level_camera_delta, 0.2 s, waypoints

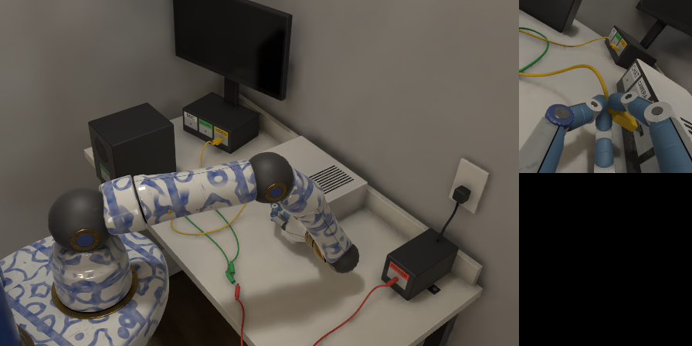R 87 941 1097, -56 11 82, 82 -3 56, 1, tips 0 -5 147, 9 6 147, -10 3 147. Base. Camera 1000, 3 61 79, 100 -4 0

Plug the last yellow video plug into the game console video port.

R502512512501500500499t500507496i491493495m510496495 B500500500
